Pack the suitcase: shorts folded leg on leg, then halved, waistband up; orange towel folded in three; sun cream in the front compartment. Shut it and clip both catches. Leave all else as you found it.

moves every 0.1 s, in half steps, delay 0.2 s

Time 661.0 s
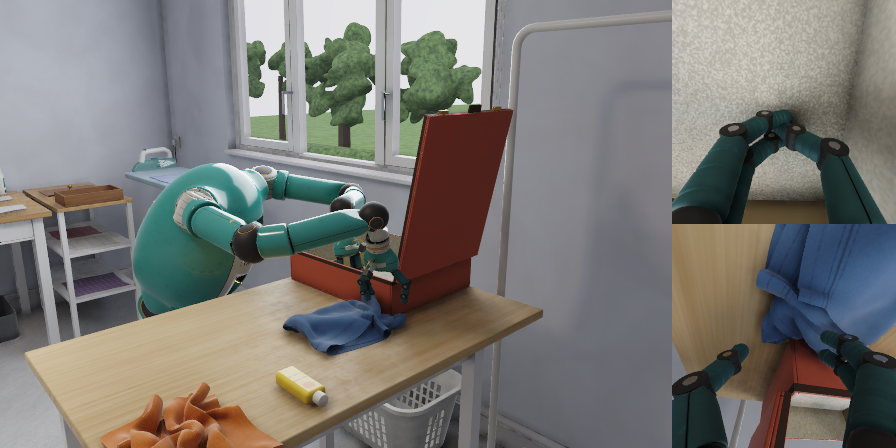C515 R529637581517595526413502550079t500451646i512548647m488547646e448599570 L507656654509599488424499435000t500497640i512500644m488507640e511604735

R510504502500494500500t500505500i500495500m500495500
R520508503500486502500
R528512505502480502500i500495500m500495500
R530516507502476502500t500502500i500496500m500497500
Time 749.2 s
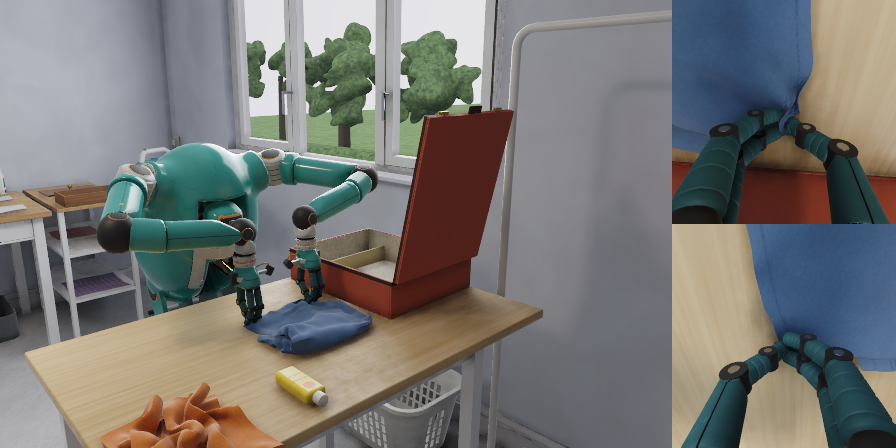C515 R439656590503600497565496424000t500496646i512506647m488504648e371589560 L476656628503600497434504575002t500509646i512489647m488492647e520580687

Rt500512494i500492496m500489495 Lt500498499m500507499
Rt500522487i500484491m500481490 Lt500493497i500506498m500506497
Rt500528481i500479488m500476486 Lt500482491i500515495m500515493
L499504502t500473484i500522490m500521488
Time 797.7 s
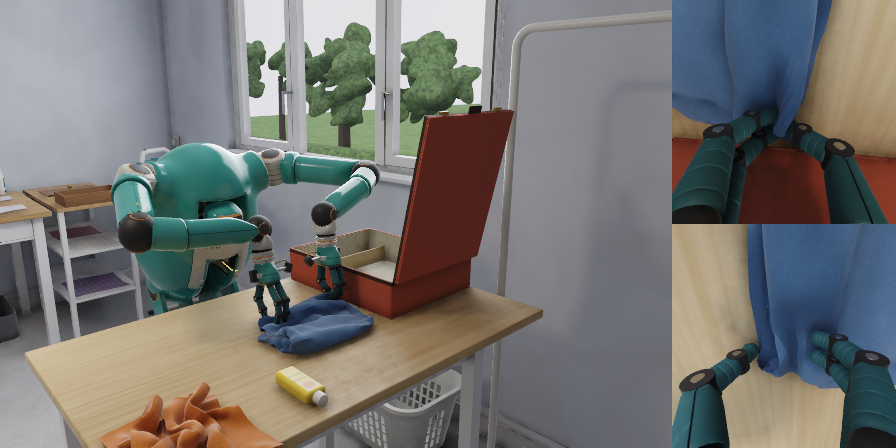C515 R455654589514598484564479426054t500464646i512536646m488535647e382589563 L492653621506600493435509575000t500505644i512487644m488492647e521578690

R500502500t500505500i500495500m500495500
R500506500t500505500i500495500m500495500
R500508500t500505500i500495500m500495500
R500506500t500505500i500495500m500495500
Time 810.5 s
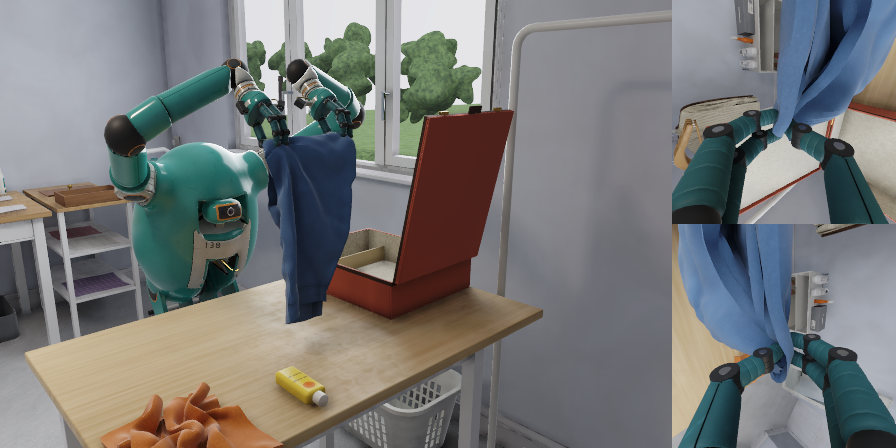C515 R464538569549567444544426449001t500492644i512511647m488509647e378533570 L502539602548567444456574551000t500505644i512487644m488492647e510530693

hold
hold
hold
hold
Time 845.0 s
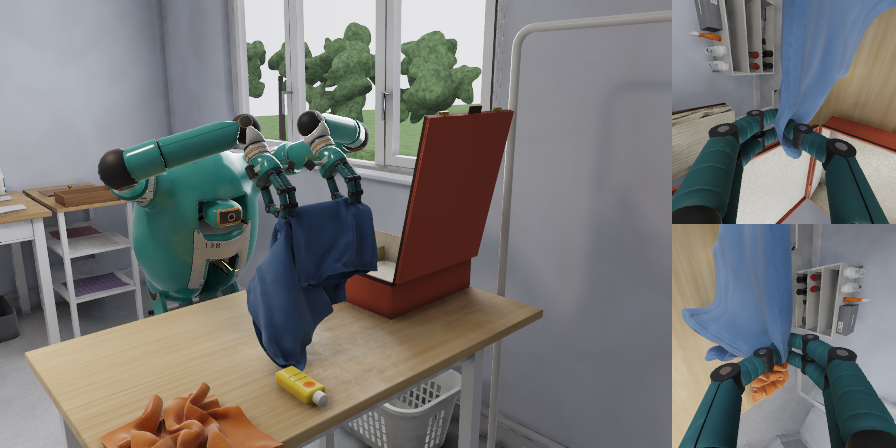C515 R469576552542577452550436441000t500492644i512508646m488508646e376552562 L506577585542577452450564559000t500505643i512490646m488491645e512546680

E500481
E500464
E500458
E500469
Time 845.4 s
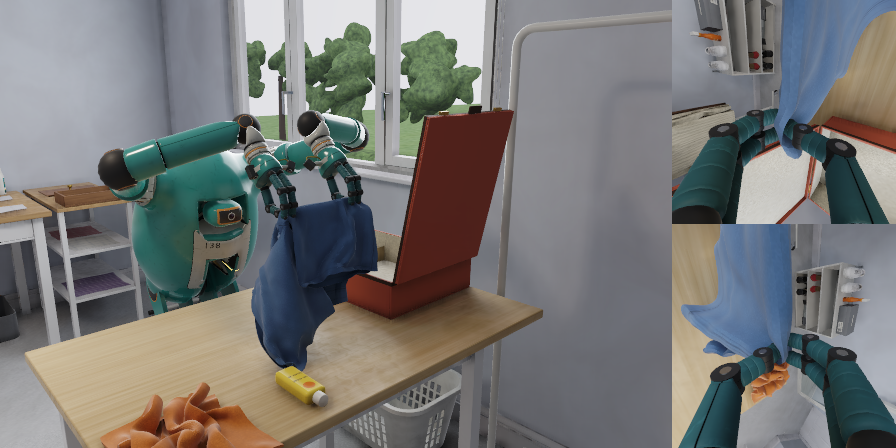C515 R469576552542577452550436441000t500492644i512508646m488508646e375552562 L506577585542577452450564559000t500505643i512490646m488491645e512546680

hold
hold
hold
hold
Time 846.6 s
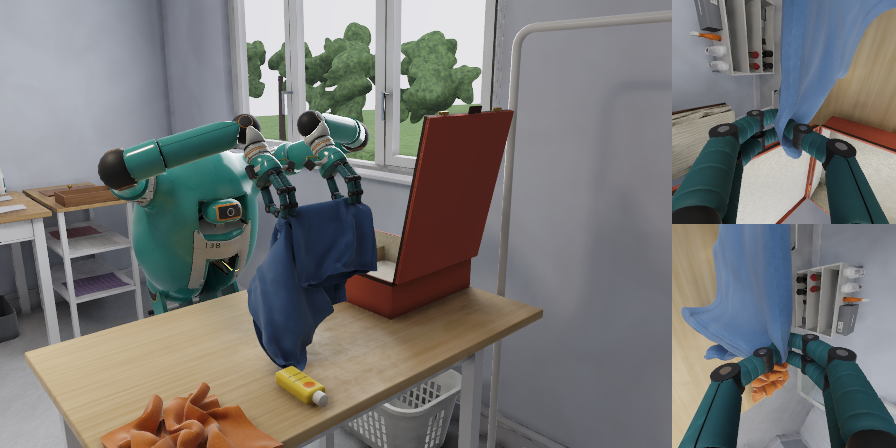C515 R469576552542577452550436441000t500492644i512508646m488508646e375552562 L506577585542577452450564559000t500505643i512490646m488491645e512546680

hold
hold
hold
hold
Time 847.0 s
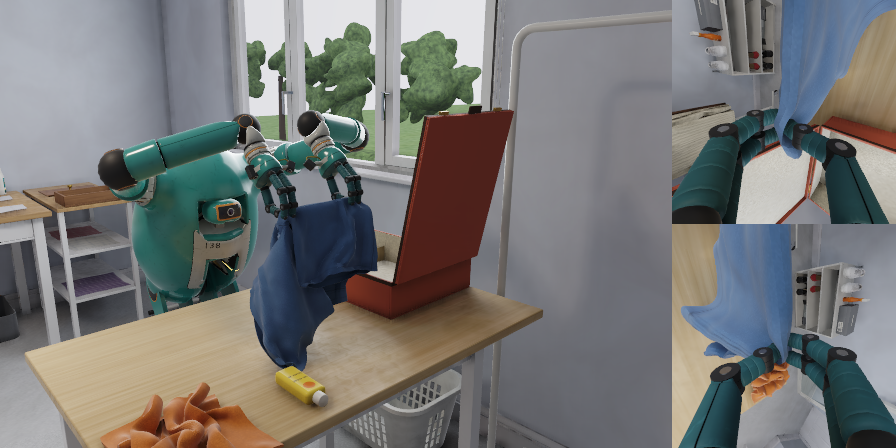C515 R469576552542577452550436441000t500492644i512508646m488508646e375552562 L506577585542577452450564559000t500505643i512490646m488491645e512546680

hold
hold
hold
hold
hold
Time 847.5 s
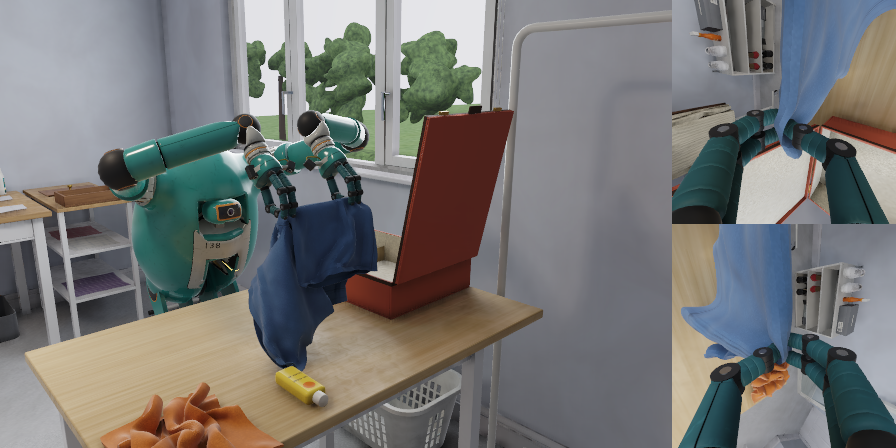C515 R469576552542577452550436441000t500492644i512508646m488508646e375552562 L506577585542577452450564559000t500505643i512490646m488491645e512546680

R487500510502500501500 L488500511500500503500
R472500521503500503500 L473500522502500504500
R457498532505500504500 L457500532506500505500
R447498541508500506500 L445500540508500506500
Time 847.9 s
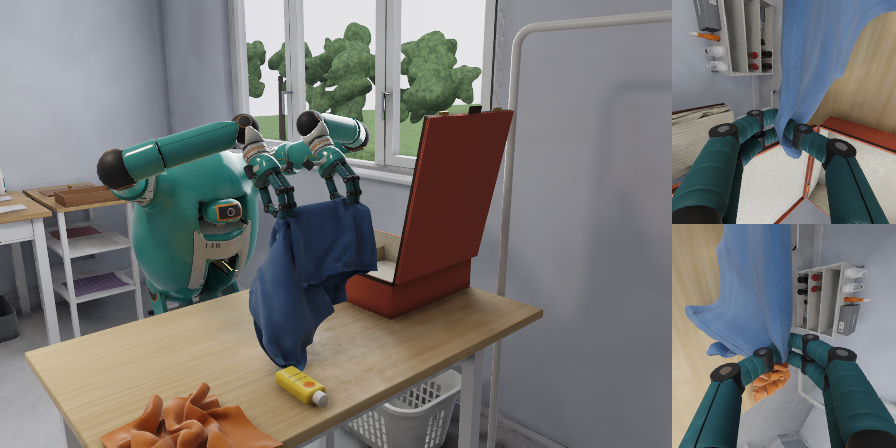C515 R466576554541578453551437441000t500492644i512508646m488508646e374552562 L503577587541578452449563559000t500505643i512490646m488491645e512545680

R442500543509500508500 L442500543508500506500
R444502544509500508500 L445502545508500506500e498484506
R445504545508500506500 L447502544508498509500e496482505
R445504545508500509500 L447504544508498509500
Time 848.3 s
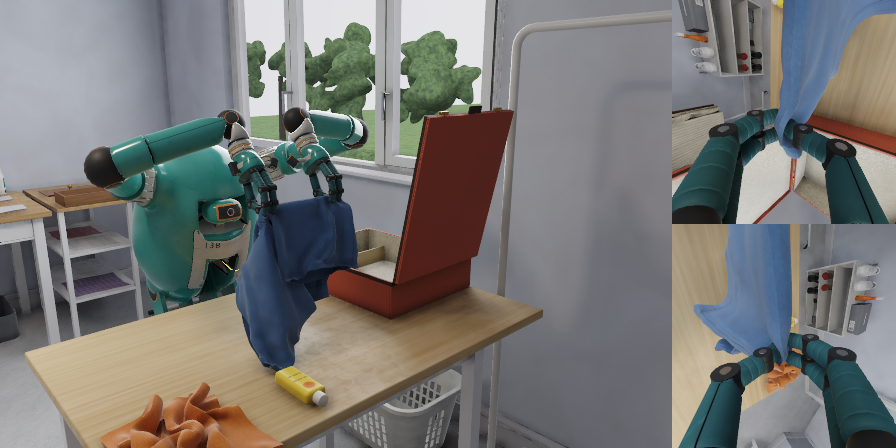C515 R454576564537582457554443438000t500492644i512508646m488508646e367550561 L491578596537582457447557563000t500505643i512490646m488491645e512543682

R445506545509500508500 L445506545509500508500
R447506547511500509500 L447508547511500509500
R443510551512500510500 L443510551511500509500
R440514554512500510500 L440514554512500510500
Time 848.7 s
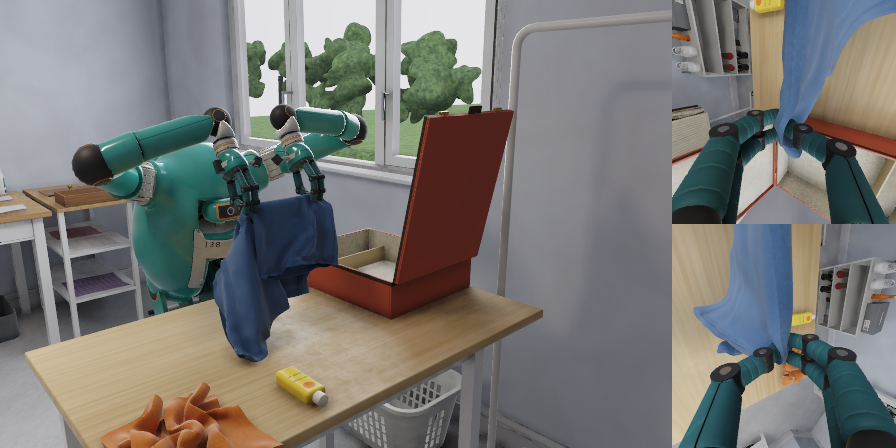C515 R442578574533587463557450434000t500492644i512508646m488508646e361549561 L479579606532587462443549565000t500505643i512490646m488491645e511541682

R440522554511500512500 L440522554514500512500
R445526553512500513500 L443526551514500512500
R456530542514500512500 L456532542514500512500e497502495
R471532528512500510500e488504498 L471536528512500510500
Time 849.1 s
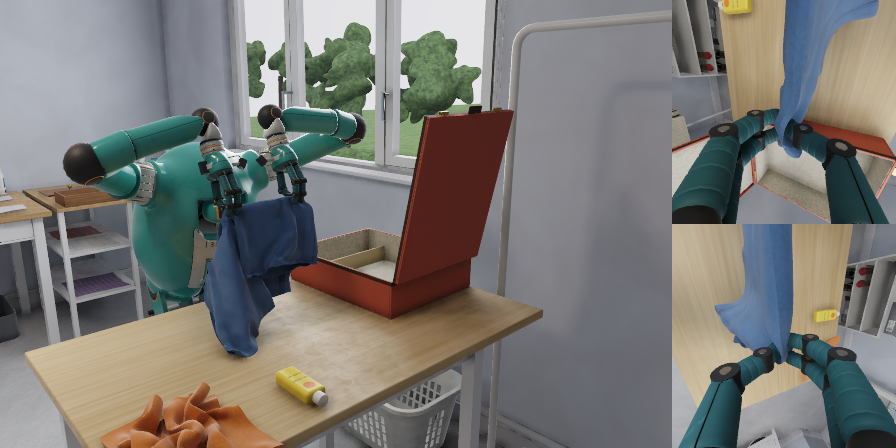C515 R428584588525593472561462430000t500492644i512508646m488508646e357548561 L465584620524593472439537570000t500506643i512490646m488491645e510540681

R489542509509500508500 L491542508508500506500
R508546491 L508548488
R522560474 L522560474
R531562463 L533564465
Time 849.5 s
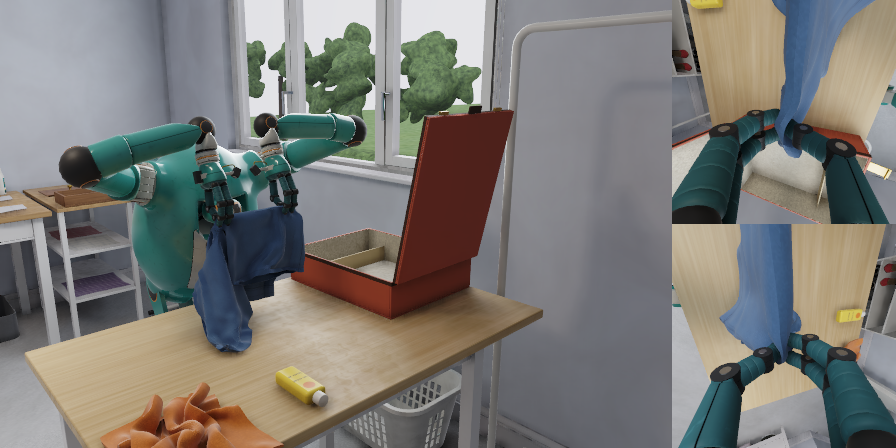C515 R426592589521595476562469428000t500492644i512508646m488507646e355552560 L463593621521595476438532571000t500506643i512490646m488491645e511544679

R533562465 L534562463
R530558465 L533558465
R530556465 L530556465
R530554465497500497500 L530554465498500499500
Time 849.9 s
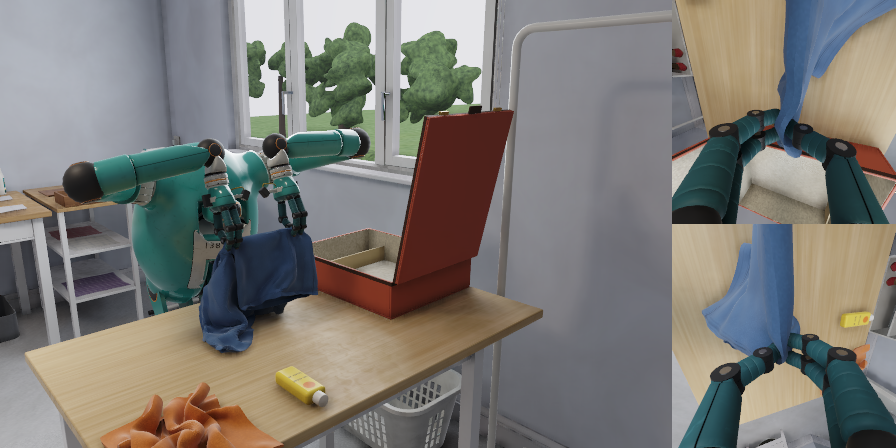C515 R433606581520595476562469428000t500492644i512508646m488507646e357560558 L470607613520595476437531572000t500506643i512490646m488491645e513553678

R530554465 L531554466497500497500
R531554466 L531552466
R530552465500500497500 L533552465497502497500
R531552463498500496500e508524499 L532552462
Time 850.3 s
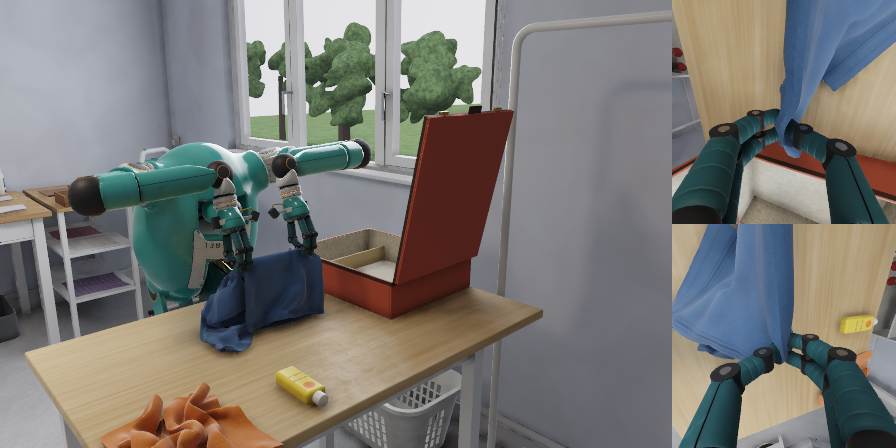C515 R439618573521595475562468428000t500492644i512508646m488507646e360568557 L477619606521595475438532571000t500506643i512490646m488491645e514561676

R531552463 L532552462498500499500
R532550462497500497500 L534550463498500499500
R535550462 L534550463497500497500
R535548462 L534548460
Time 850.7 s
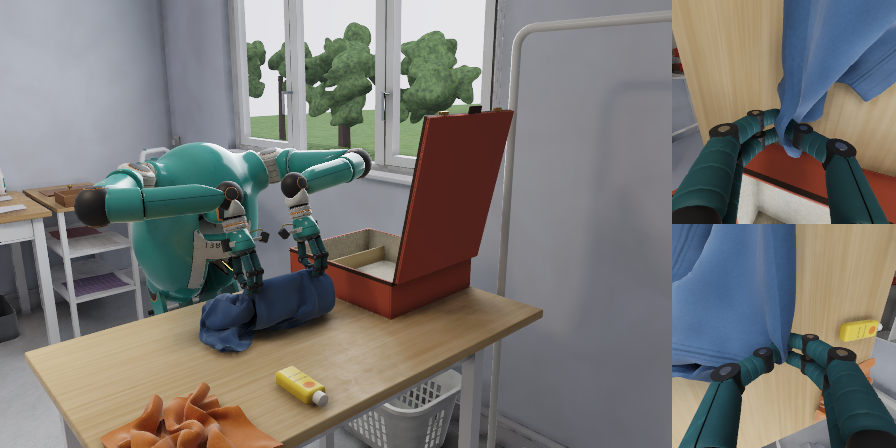C515 R446629565522594474561466429000t500492644i512508646m488507646e363574557 L484630597522594475438534571000t500506643i512490646m488491645e514568673

R534548460497500497500 L537550460497500497500
R535548459 L537548460
R536548457 L535546459
R536544457497498497500 L536544457497500497500
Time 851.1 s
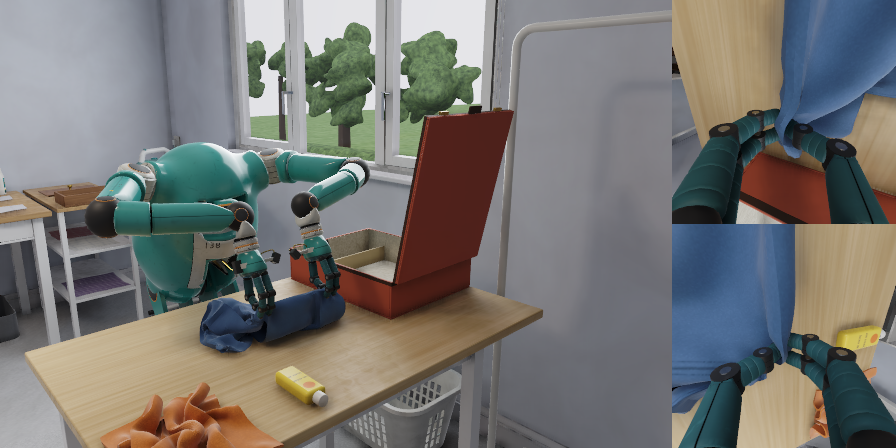C515 R454640556523593473561464429000t500492644i512508646m488507646e368580558 L491641588523593473439536571000t500506643i512490646m488491645e512575670

R532540462 L535540462
R529534467 L530532468
R522524474 L522524474
R516516482 L516518482498500499500
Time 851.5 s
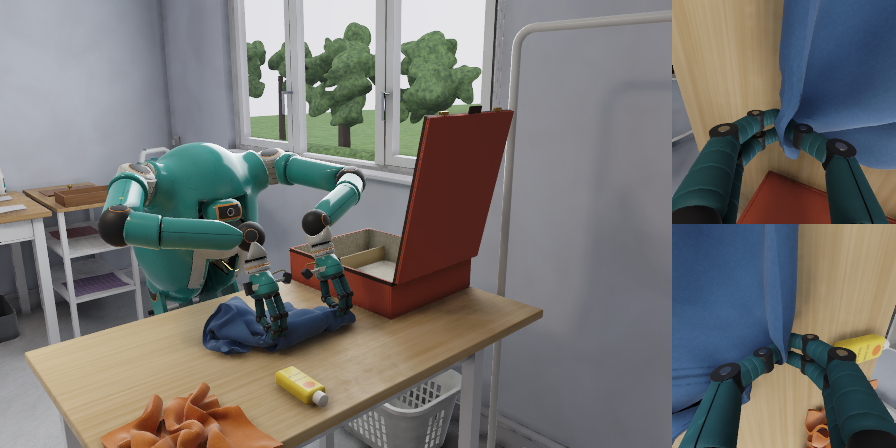C515 R462649548524593472561463430000t500492644i512508646m488507646e374585560 L499650580524593472439537570000t500506643i512490646m488491645e508580665

R508508491498500499500 L508508491
hold
R500500500
hold
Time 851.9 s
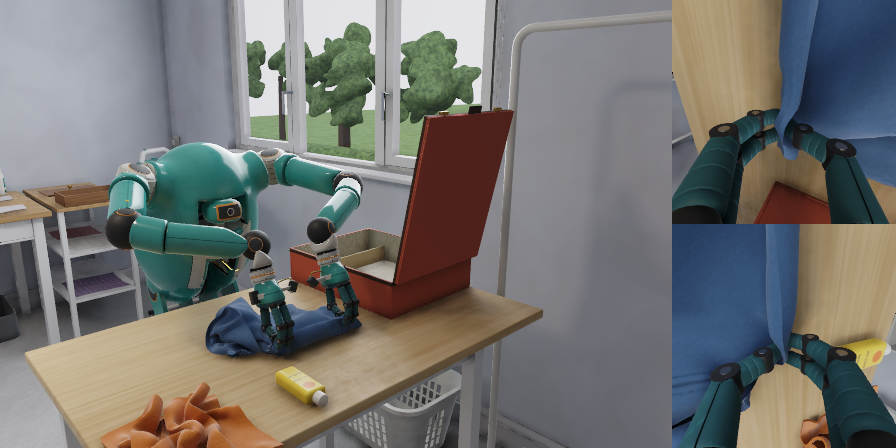C515 R464651545524593472561463430000t500492644i512508646m488507646e376586561 L501652577525593472439537570000t500506643i512490646m488491645e507582664

hold
E500502
E500519
E500545
E500569
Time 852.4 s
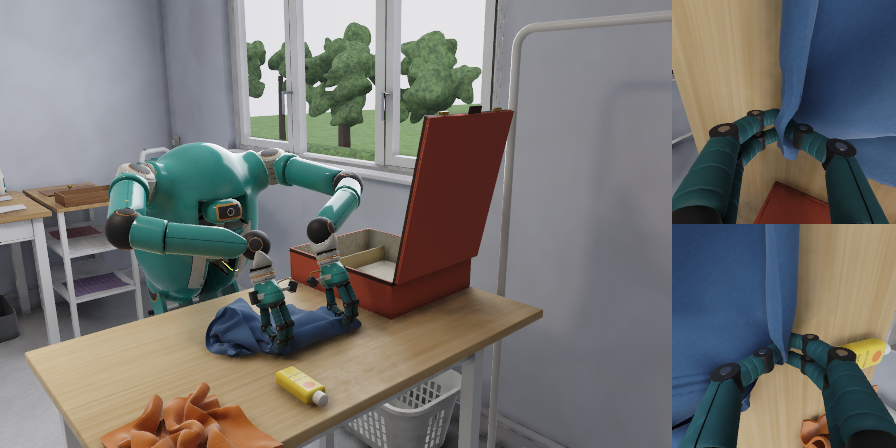C515 R464651545524593472561463430000t500492644i512508646m488507646e376586561 L501652577525593472439538570000t500506643i512490646m488491645e507582664

E500574
E500556
hold
hold
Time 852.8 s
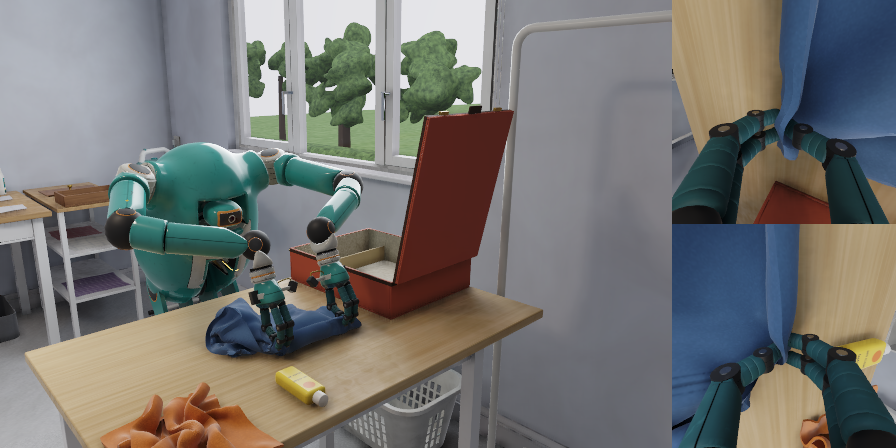C515 R464651545524593472561463430000t500492644i512508646m488507646e376586561 L501652577525593472439538570000t500506643i512490646m488491645e507582664

hold
hold
hold
hold
hold
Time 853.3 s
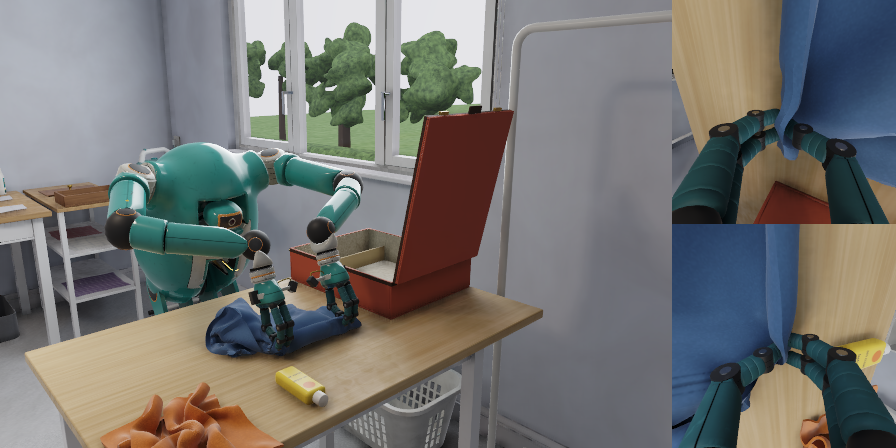C515 R464651545524593472561463430000t500492644i512508646m488507646e376586561 L501652577525593472439538570000t500506643i512490646m488491645e507582664

Rt500519489i500487493m500487493 Lt500485490i500514493m500513493
Rt500500497i500503498m500503498 Lt500503498i500498498m500497499
Rt500481501i500518501m500519501 Lt500521502i500483501m500482501
Rt500476501i500522501m500523501 Lt500525503i500479502m500478502
Rt500477502i500519502m500520502 Lt500523503i500482502m500481502
Rt500490501i500509501m500510501 Lt500511501i500491501m500491501
Rt500496500i500503500m500503500 Lt500503500i500497500
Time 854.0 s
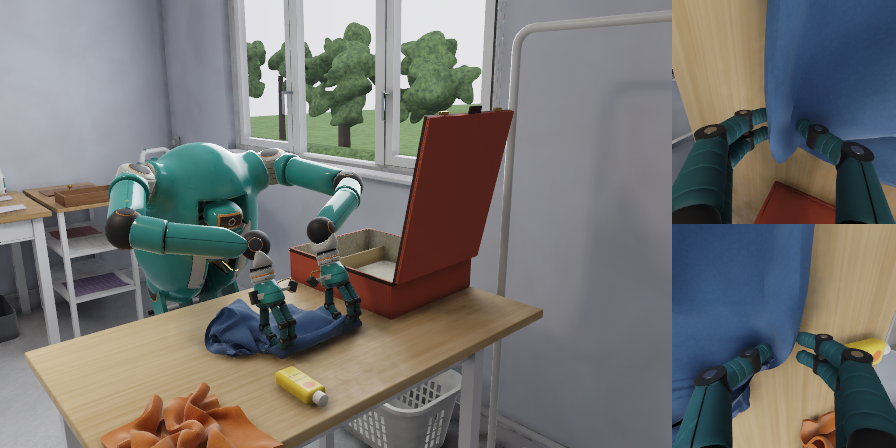C515 R464651545524593472561462430039t500471645i512528646m488528647e376586561 L501652577525593472439538570039t500529645i512472647m488472646e507582664

hold
Rt500499500
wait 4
Rt500500501
hold
hold
hold
R499482502t500498500i500501500m500501500 L500480500t500502500i500498500m500498500
R497462503502500501500t500491500i500507500m500508500 L499458502502500501500t500507500i500493500m500493500
R495442506 L495438506t500507500m500493500
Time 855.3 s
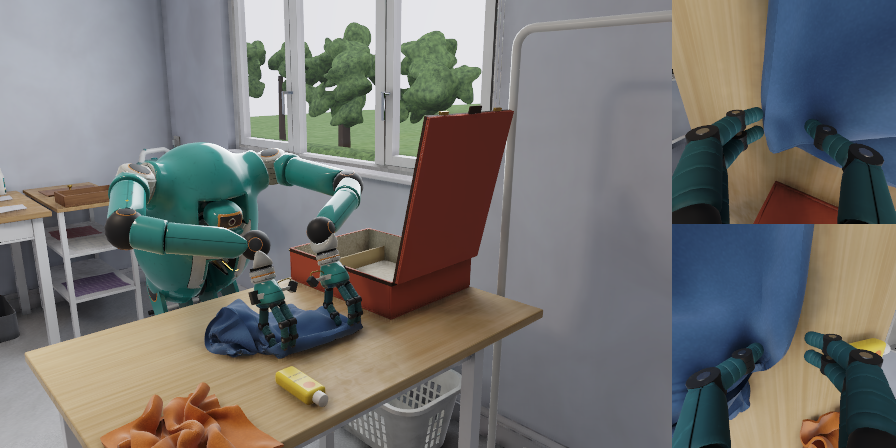C515 R464650545524593472561463430045t500468646i512531646m488531647e376586560 L501651577525593472439537570046t500532645i512469647m488469647e507581664

R491434511503502503500t500495499i500506500m500506500 L491430511503500503500
R490434512503502503500 L488438514505502504500
R487442512505502504500 L484456518505504504500
R480452512506506505500 L475474523508508506500
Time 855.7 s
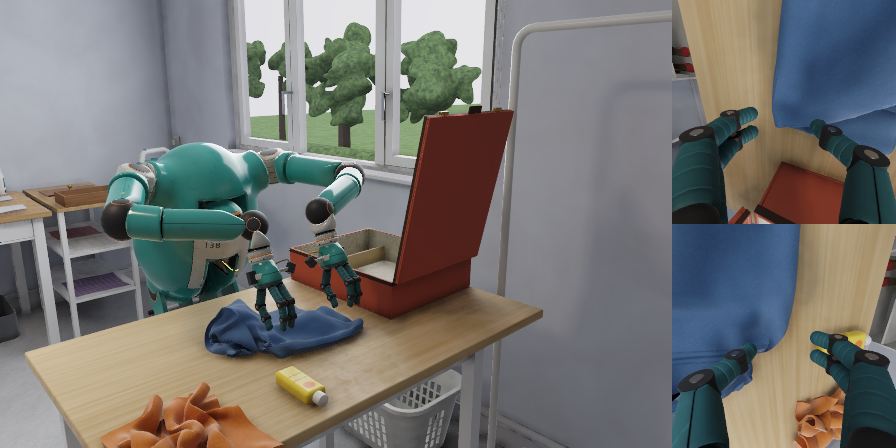C515 R462636547523593473561464429060t500461645i512537646m488538647e374579559 L499637579523594473439535571059t500539645i512463647m488463647e509573666

R469456508506510505500 L466482531511512509500
R458464506509512505500 L451488539512512508500
R449466504509512505500 L441490547512512508500
R443468502508512506500 L436492550512514508500e507486511
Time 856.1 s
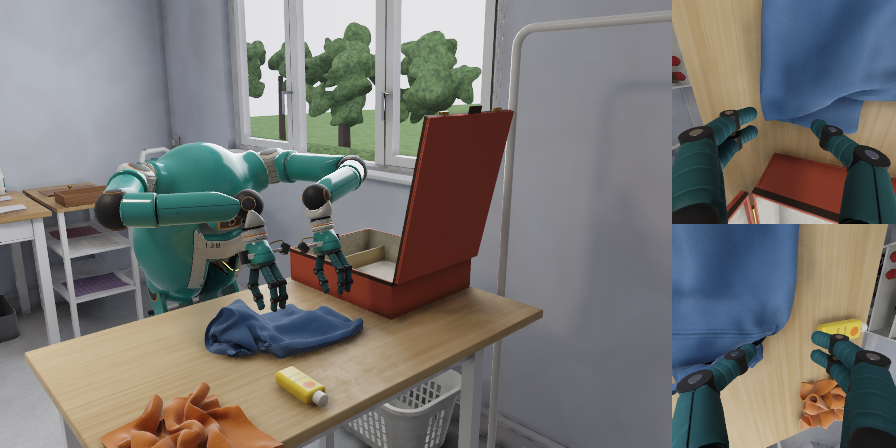C515 R454626550518596477556471423060t500461645i512538646m488538647e370573558 L490632588515597479444526579059t500539645i512463647m488462647e510570668

R441470502508512506500 L433494551512514508500e503486505
R441470502508512506500 L436498548512514508500
R443470502508512506500 L442502543512514508500
R445470503509516505500 L449514538512514508500
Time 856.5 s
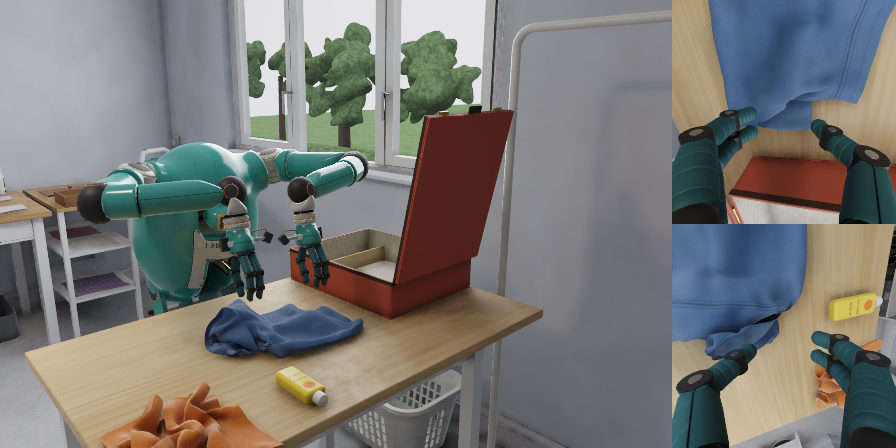C515 R440619550512597481550478416060t500461645i512538646m488538647e361569557 L475631599508599486452516586059t500539645i512463647m488462647e511568670

R446472504507518504500 L453528534510514506500
R451474503507518504500 L460538529509514505500
R456478502507516504500 L466542524507512504500
R467482501505512504500 L474538518506510502500
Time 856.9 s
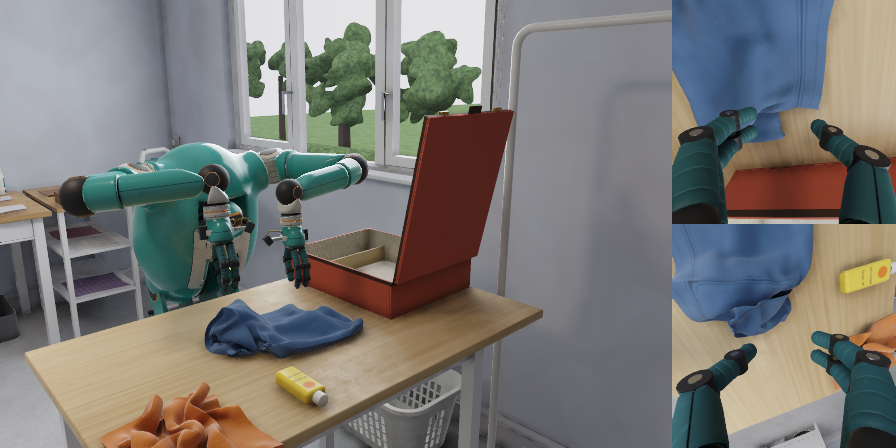C515 R430613551508599485540483410060t500461645i512538646m488538647e352565557 L466636605504600492460509591059t500539645i512463647m488462647e511571669

R479488500503508503500 L482526511504508501500
R489494501 L492514506
hold
hold
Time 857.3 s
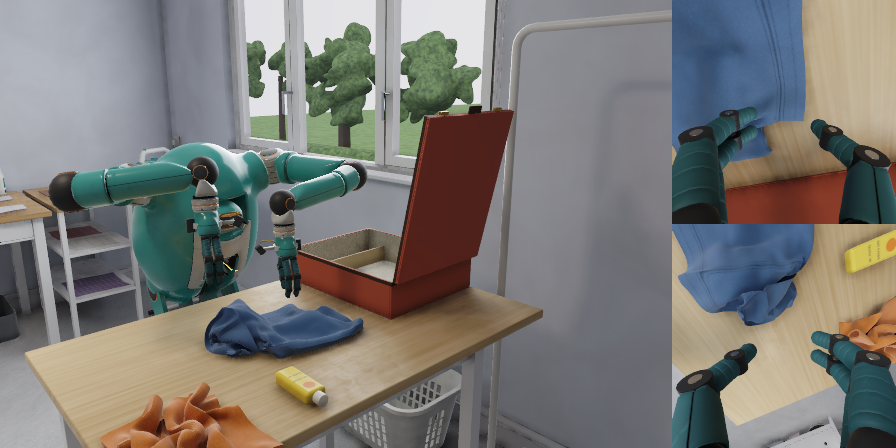C515 R425611551505599487535486407060t500461645i512538646m488538647e348563558 L462642608502600495465506593059t500539645i512463647m488462647e510574668

hold
hold
hold
R501502498
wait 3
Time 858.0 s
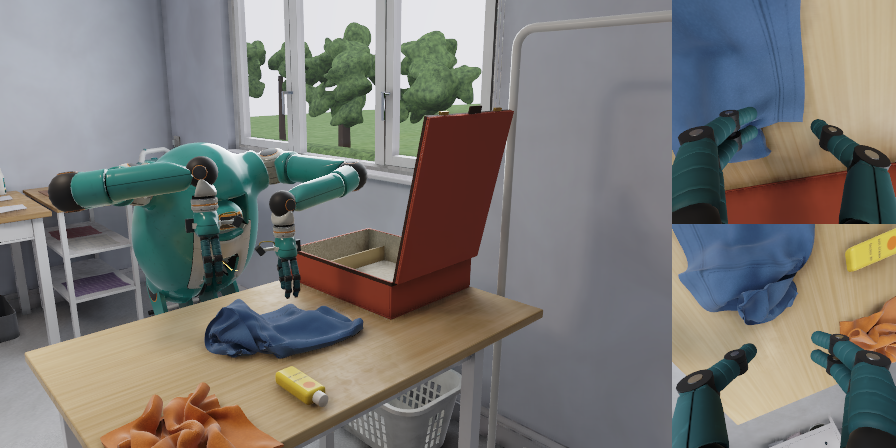C515 R425611551505599487535486407060t500461645i512538646m488538647e348564558 L462642608502600495465506593059t500539645i512463647m488462647e510574668

L500510500
L500522503
L502536504
L502542504
L500544506
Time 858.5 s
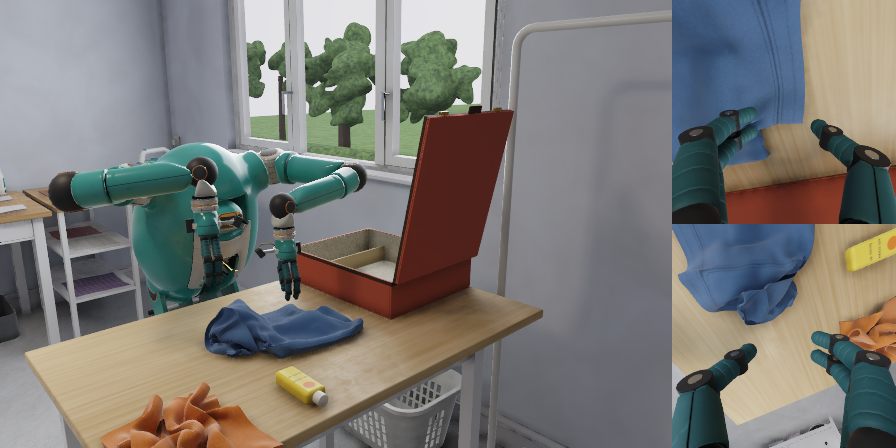C515 R425611551505599487535486407060t500461645i512538646m488538647e348564558 L463646609502600495465506593059t500539645i512463647m488462647e510577668

L502538504
L502528504
L500518503
L499510502502500501500
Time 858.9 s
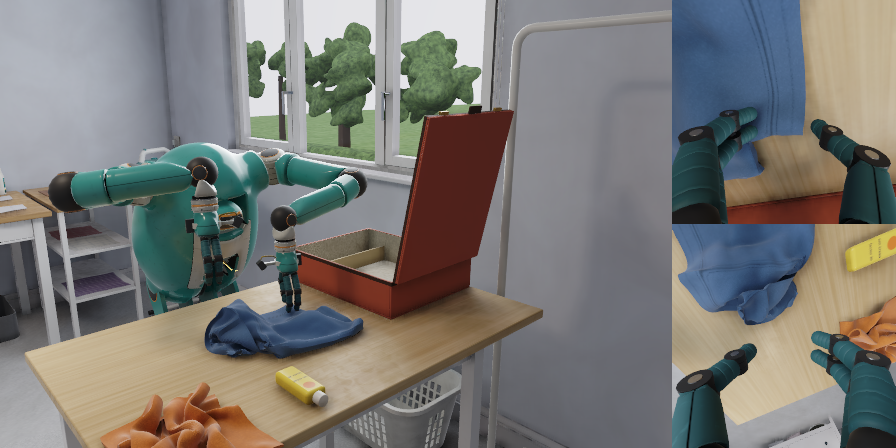C515 R425611551505599487535486407060t500461645i512538646m488538647e348564558 L463654610502600495465506593059t500539645i512463647m488462647e510581668

hold
hold
hold
L500502500
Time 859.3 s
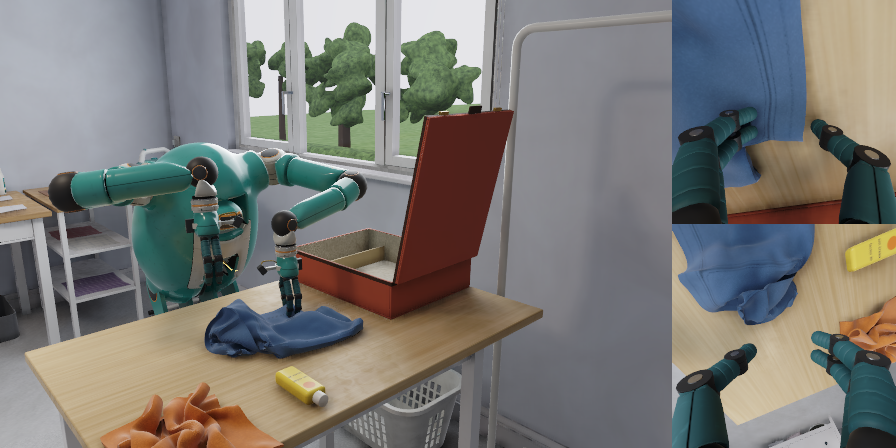C515 R425611551505599487535486407060t500461645i512538646m488538647e348564558 L463656610501600495465505593059t500539645i512463647m488462647e510582668

L500504500
L500506500
L500506500
L500506500
L500508500
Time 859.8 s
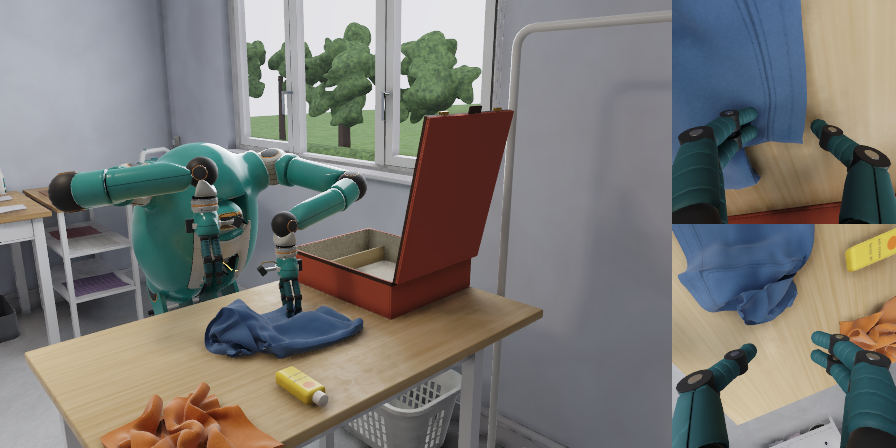C515 R425611551505599487535486407060t500461645i512538646m488538647e348564558 L463657610501600495465505593059t500539645i512463647m488462647e510583668

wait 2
L500506500t500495501i500505500m500505500
hold
L500504500t500495500i500505500m500505500
Lt500495500i500505500m500505500
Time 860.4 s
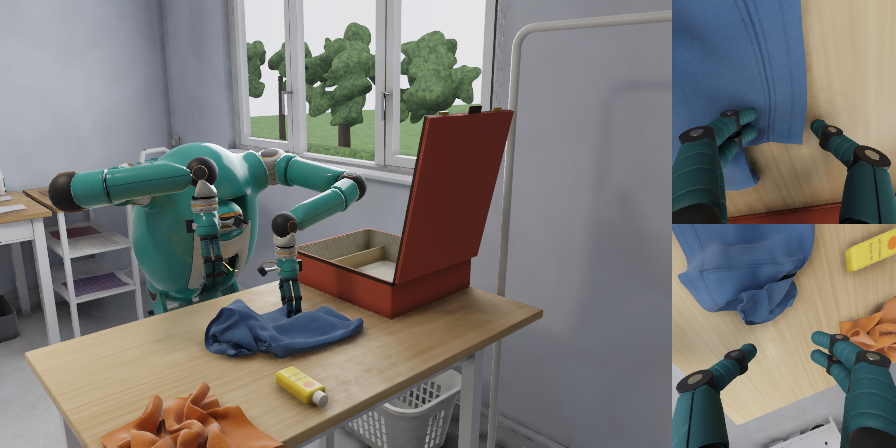C515 R425611551505599487535486407060t500461645i512538646m488538647e348564558 L463657610501600496465504594055t500538646i512466647m488466647e510583668

Lt500495500i500505500m500505500
Lt500495500i500505500m500505500
Lt500495500i500506500m500505500
Lt500495500i500506500m500506500
